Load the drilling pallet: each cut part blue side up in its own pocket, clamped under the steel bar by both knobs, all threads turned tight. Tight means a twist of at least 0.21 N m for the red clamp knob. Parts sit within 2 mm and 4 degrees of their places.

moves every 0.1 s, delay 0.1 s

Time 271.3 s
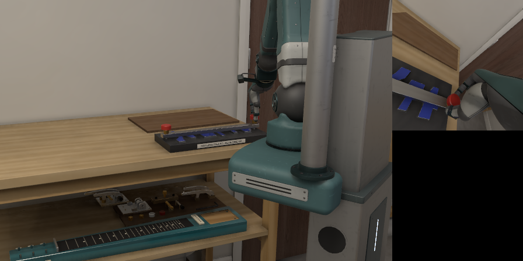C515 R549596654500600500494500600018t517522625i515567625m506544570e558478566

Rt493498500i507503500
Rt485502500i514498500
Rt482507500i518493500
Rt486509500i512492500
Rt495510499i504491499
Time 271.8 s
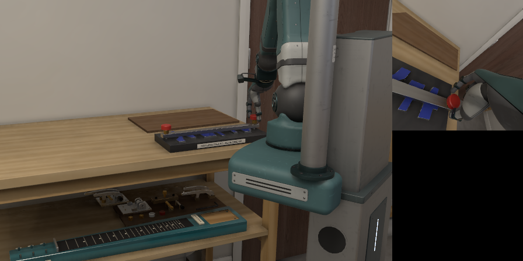C515 R549596655500600500494500600014t500525625i532564626m506544570e558478566

Rt503510499i497491498
Rt507510499i494490498
Rt508506500i495494499
Rt508504500
Rt510504500i495496498
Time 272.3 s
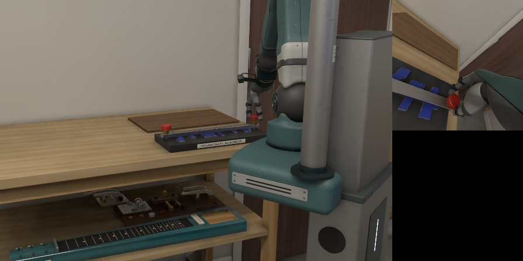C515 R549596654500600500494500600006t500530624i530559625m506544570e558478566

Rt511504499i494497498
Rt512504499i492497498
Rt513505499i492497498
Rt513506499i492496498
Rt512508498i493494498
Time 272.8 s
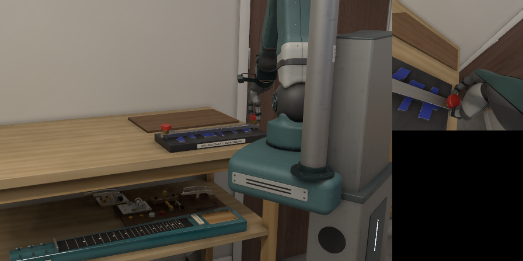C515 R549596655500600500494500600014t509524625i520564625m506544570e558478566

R500500500t511509498
Rt507500499i497502500
Rt505497500i499504500
Ri499505500
Rt496498500i504503500
